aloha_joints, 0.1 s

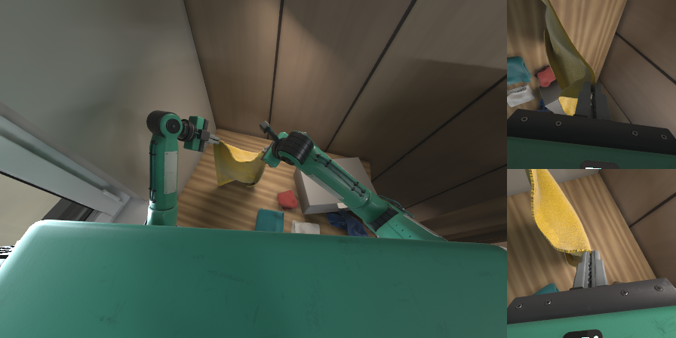R joints 32 24 -51 124 23 -87 1, 528 -24 1189, 55 33 -77, 79 -52 34, 2. L joints 16 9 -2 121 37 -102 94, 557 174 1203, 42 -47 -77, 82 -16 54, 4. Torso joints 926. Base. Head 3 58. Camera 124 3 1703, 53 3 -85, 5 -100 0
[0.279, 0.154, -0.037, 2.114, 0.650, -1.789, 1.640, 0.04, 0.566, 0.411, -0.888, 2.163, 0.397, -1.512, 0.011, 0.02, 0.926, 0.000, 0.000, 0.000, 0.052, 1.012]

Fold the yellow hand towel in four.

[0.281, 0.193, -0.038, 2.178, 0.699, -1.799, 1.703, 0.05, 0.632, 0.426, -0.929, 2.221, 0.420, -1.562, -0.081, 0.00, 0.926, 0.000, 0.000, 0.000, 0.050, 1.011]
